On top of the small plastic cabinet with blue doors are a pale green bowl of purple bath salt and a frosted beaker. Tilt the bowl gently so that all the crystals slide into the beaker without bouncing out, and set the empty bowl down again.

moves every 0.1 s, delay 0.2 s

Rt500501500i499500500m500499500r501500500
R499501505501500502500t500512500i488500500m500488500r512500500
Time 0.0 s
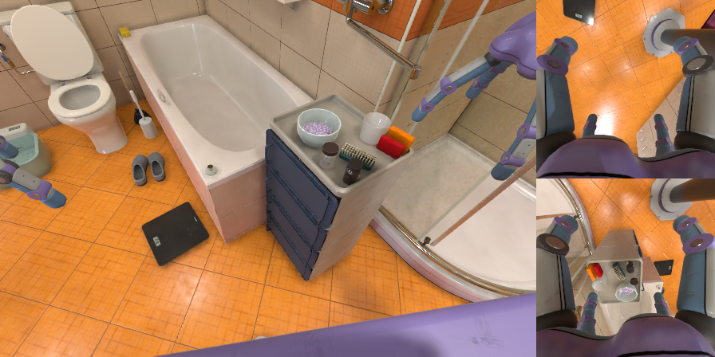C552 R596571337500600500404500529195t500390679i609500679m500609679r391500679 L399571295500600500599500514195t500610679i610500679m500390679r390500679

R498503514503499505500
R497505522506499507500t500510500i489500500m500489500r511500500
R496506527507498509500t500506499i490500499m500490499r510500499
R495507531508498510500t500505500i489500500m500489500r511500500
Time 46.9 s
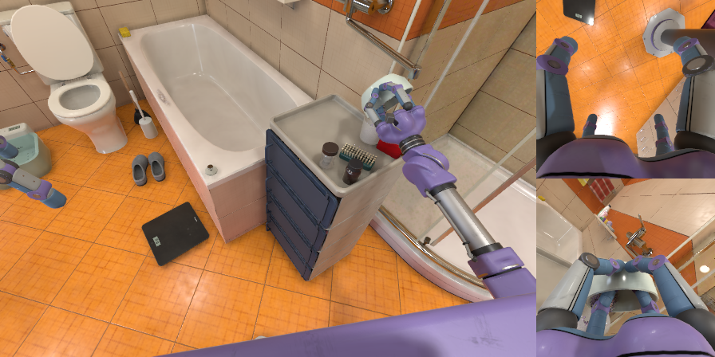C552 R586606419475475594597493523008t500485674i512499673m498512673r489500672 L399571295500600500599500514195t500610679i610500679m500390679r390500679

Rt493519487
R500498499t493519487
Rt493519487
R501498499502500500500t493519487
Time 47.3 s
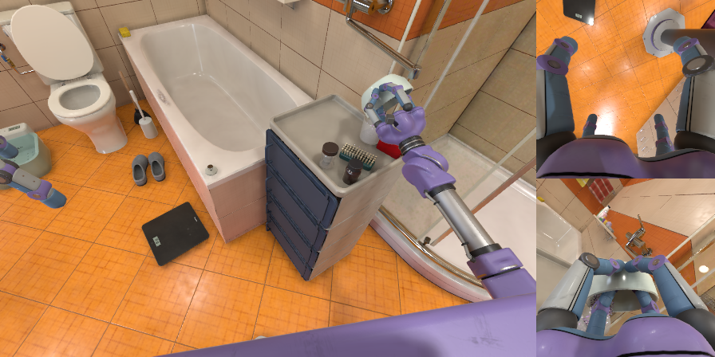C552 R586606419476474593597493523008t500485674i512499673m498512673r489500672 L399571295500600500599500514195t500610679i610500679m500390679r390500679

Rt493519487
R500499499t493519487
Rt493519487
R500499499502500500500t493519487
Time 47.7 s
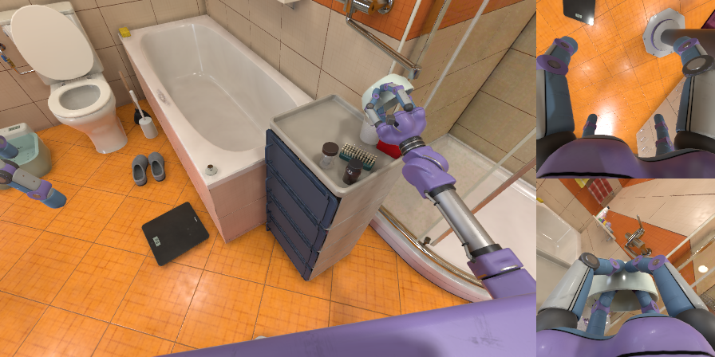C552 R586606419476473593597493523008t500485674i512499673m498512673r489500672 L399571295500600500599500514195t500610679i610500679m500390679r390500679

Rt493519487
Rt493519487
Rt493519487
Rt493519487
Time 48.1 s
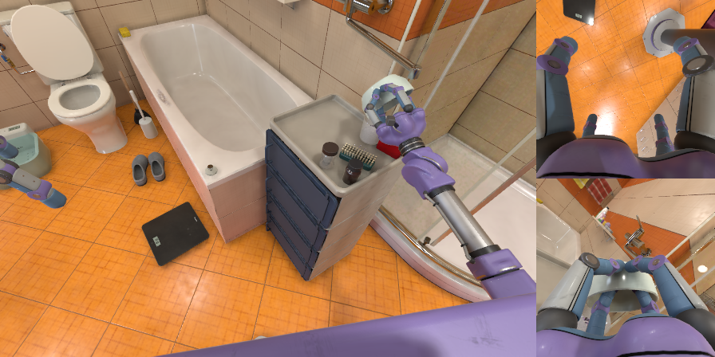C552 R586607418476472593597494523008t500485674i512499673m498512673r489500672 L399571295500600500599500514195t500610679i610500679m500390679r390500679

R500499499502500500500t493519487
Rt493519487
Rt493519487
Rt493519487
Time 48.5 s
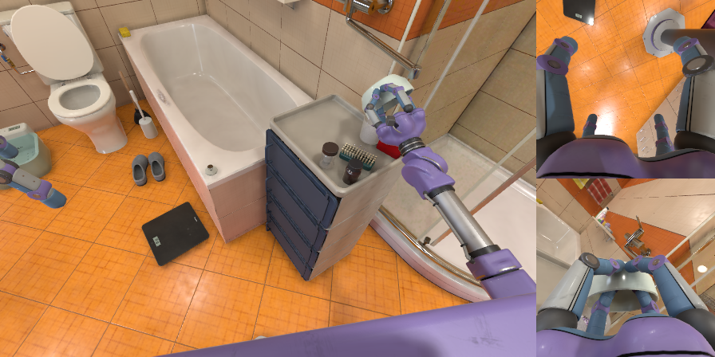C552 R586606418476472593597494523008t500485674i512499673m498512673r489500672 L399571295500600500599500514195t500610679i610500679m500390679r390500679

R501498499502500500500t493519487
Rt493519487
Rt493519487
Rt493519487
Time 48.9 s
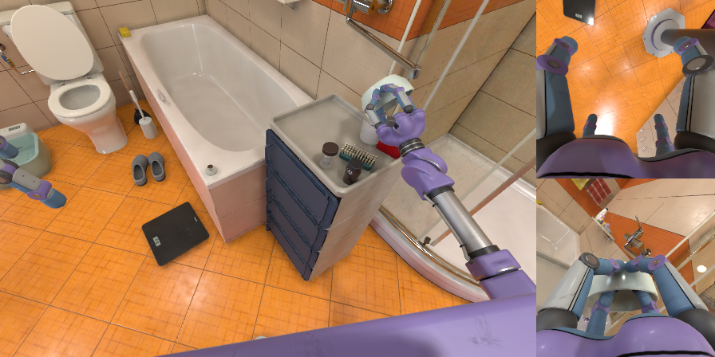C552 R587607418476471593597494523008t500485674i512499673m498512673r489500672 L399571295500600500599500514195t500610679i610500679m500390679r390500679

R500499499t493519487
R500499499502500500500t493519487
Rt493519487i475512480
Rt493519487
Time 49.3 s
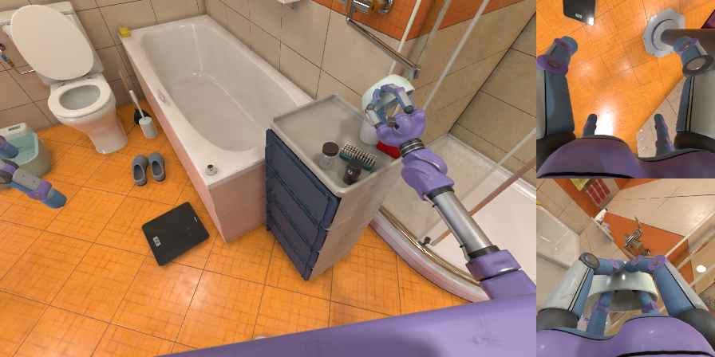C552 R587607418476471593597494523008t500485674i512499673m498512673r489500672 L399571295500600500599500514195t500610679i610500679m500390679r390500679

R500498499t493519487
R500498499502500499500t493519487
R500498499502500500500t493519487
Rt493519487
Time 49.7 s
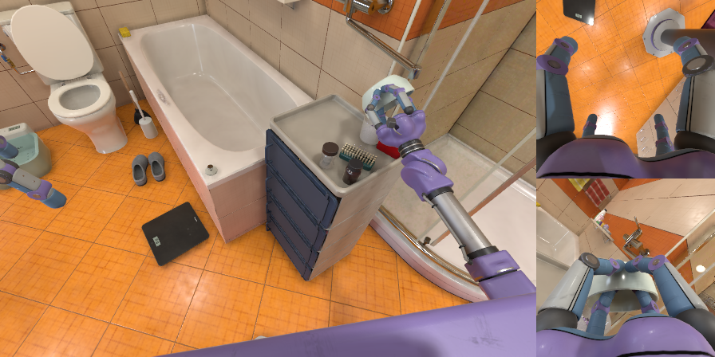C552 R587607418476470592597495523008t500485674i512499673m498512673r489500672 L399571295500600500599500514195t500610679i610500679m500390679r390500679

R501499499t493519487
Rt493519487
R500499499502500500500t493519487
Rt493519487
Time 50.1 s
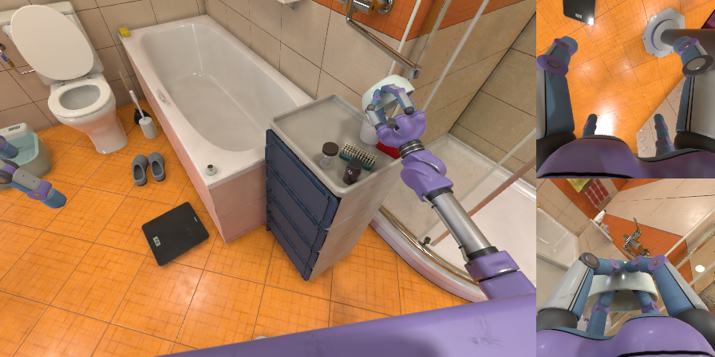C552 R587607417476469592597495523008t500485674i512499673m498512673r489500672 L399571295500600500599500514195t500610679i610500679m500390679r390500679

R500498500t493519487
R501498500502500499500t493519487
Rt493519487
Rt493519487
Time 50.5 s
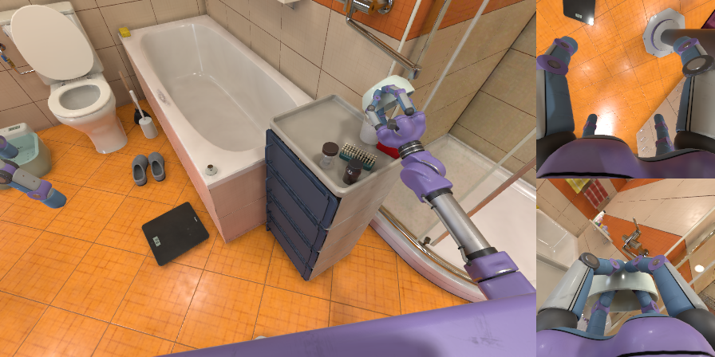C552 R587607417477468592597495523008t500485674i512499673m498512673r489500672 L399571295500600500599500514195t500610679i610500679m500390679r390500679

R500498499502500500500t493519487
Rt493519487r529490477
Rt493519487
Rt493519487
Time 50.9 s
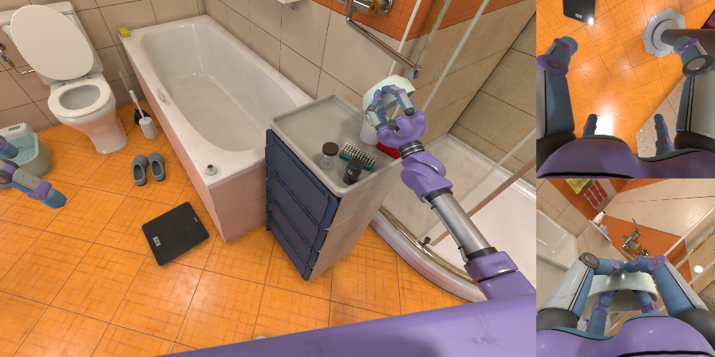C552 R587607417477467592597495523008t500485674i512499673m498512673r489500672 L399571295500600500599500514195t500610679i610500679m500390679r390500679

R500498499502500500500t493519487
Rt493519487
R500499499t493519487
Rt493519487
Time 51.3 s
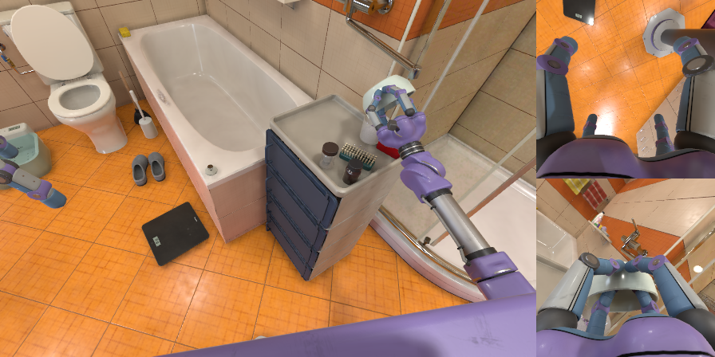C552 R587606417477466591597496523008t500485674i512499673m498512673r489500672 L399571295500600500599500514195t500610679i610500679m500390679r390500679

R500498499502500500500t493519487
Rt493519487
Rt493519487
R500499500t493519487
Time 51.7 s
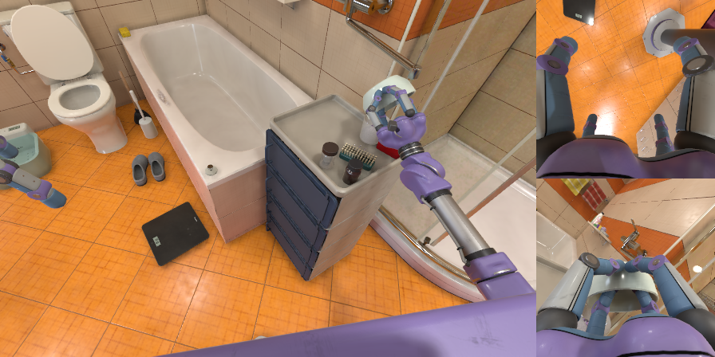C552 R587607417477466591597496523008t500485674i512499673m498512673r489500672 L399571295500600500599500514195t500610679i610500679m500390679r390500679

Rt493519487
Rt493519487
Rt493519487
Rt493519487
Rt493519487
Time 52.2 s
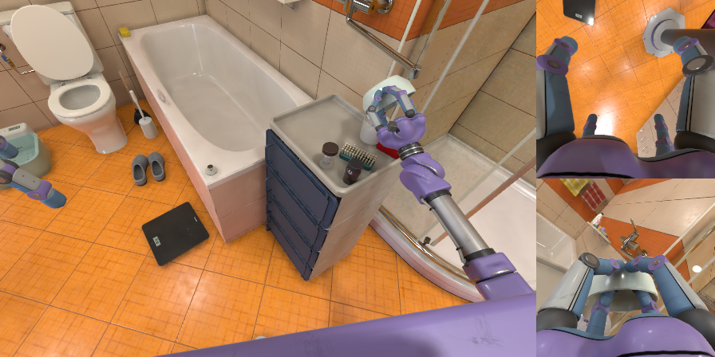C552 R587607417477465591597496523008t500485674i512499673m498512673r489500672 L399571295500600500599500514195t500610679i610500679m500390679r390500679

R500498499502500500500t493519487
Rt493519487
R500499499502501500500t493519487
R500500499503501500500t493519487
Rt493519487
R500499500502500501500t493519487
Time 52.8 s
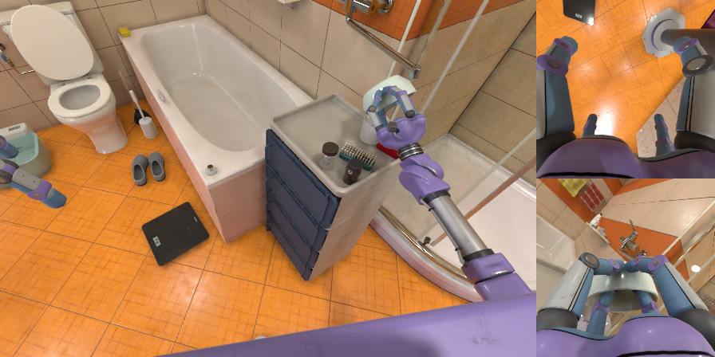C552 R588607416478464590597496522008t500485674i512499673m498512673r489500672 L399571295500600500599500514195t500610679i610500679m500390679r390500679

R501499500502500501500t493519487
Rt493519487
R500499499503500500500t493519487
Rt493519487
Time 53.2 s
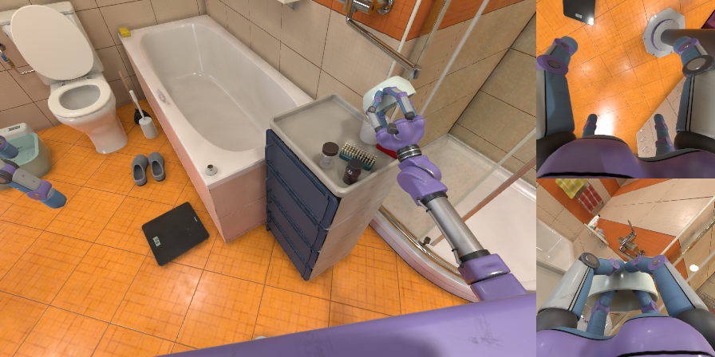C552 R588607416479462590597498522008t500485674i512499673m498512673r489500672 L399571295500600500599500514195t500610679i610500679m500390679r390500679

R500499499t493519487
R501499499503500500500t493519487
R501499499503500501500t493519487
R500499499503500501500t493519487
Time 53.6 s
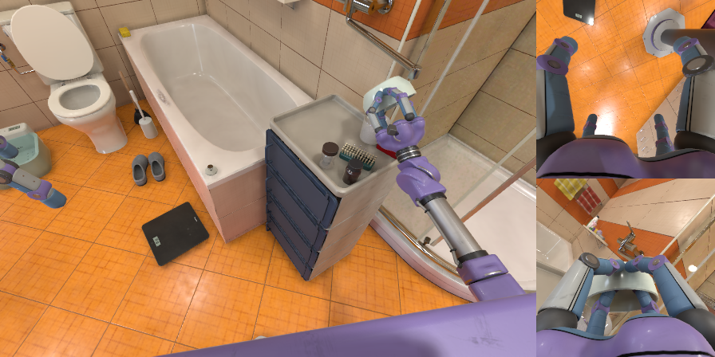C552 R588607416479460589597498522008t500485674i512499673m498512673r489500672 L399571295500600500599500514195t500610679i610500679m500390679r390500679

R501500498503500501500t493519487
R501501498504500501500t493519487
R501500498504500501500t493519487
R501499498504500501500t493519487
